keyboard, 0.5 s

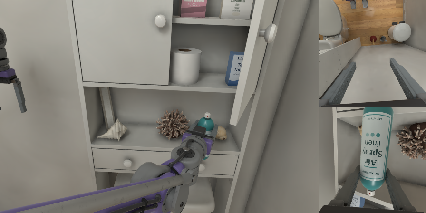R 166 353 590, 41 8 91, -91 -1 41, 52. L -510 341 649, 0 100 0, -100 0 3, 80. Camera 1551, 2 44 90, 100 -4 0

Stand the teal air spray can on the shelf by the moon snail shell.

R> d13 f1 w68 q1 x10
